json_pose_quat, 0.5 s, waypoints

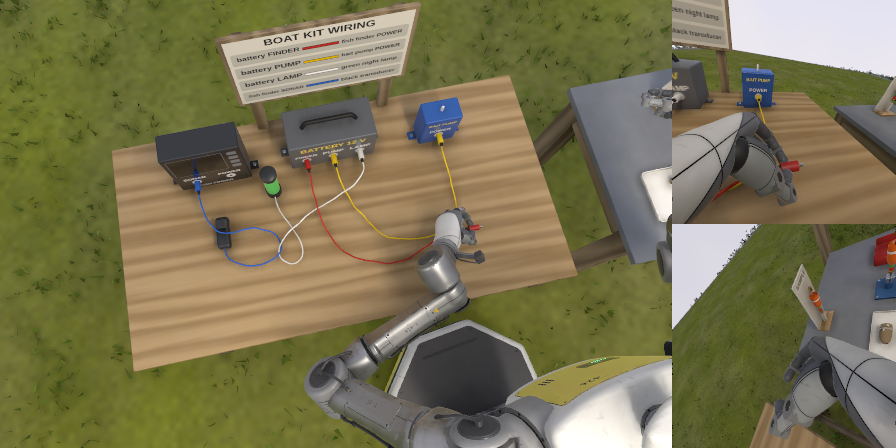R 597 -416 305, 80 45 -40, 22 -84 -50, 16, tips 16 28 122, 17 74 124, 7 47 80, -11 43 72. L 487 -26 52, -11 -66 -75, -99 14 2, 2, tips 17 -36 121, 19 -60 123, 7 -48 67, -11 -46 60. Base. Camera 304 405 1257, 25 -9 -97, -33 -94 0
{"right": {"position": [0.597, -0.416, 0.305], "rotation": [0.285, -0.837, 0.026, -0.466], "gripper": 0.016, "thumb": [0.016, 0.028, 0.122], "index": [0.017, 0.074, 0.124], "middle": [0.007, 0.047, 0.080], "ring": [-0.011, 0.043, 0.072]}, "left": {"position": [0.487, -0.026, 0.052], "rotation": [0.274, 0.615, -0.704, 0.228], "gripper": 0.002, "thumb": [0.017, -0.036, 0.121], "index": [0.019, -0.060, 0.123], "middle": [0.007, -0.048, 0.067], "ring": [-0.011, -0.046, 0.060]}, "base": [0.000, 0.000, 0.000]}

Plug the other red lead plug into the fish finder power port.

{"right": {"index": [0.018, 0.074, 0.123], "middle": [0.006, 0.047, 0.080], "ring": [-0.011, 0.043, 0.071]}, "left": {"position": [0.559, 0.080, 0.070], "rotation": [0.247, 0.737, -0.560, 0.286], "gripper": 0.001, "thumb": [0.020, -0.064, 0.108], "index": [0.025, -0.034, 0.104], "middle": [0.007, -0.049, 0.068], "ring": [-0.011, -0.047, 0.060]}}
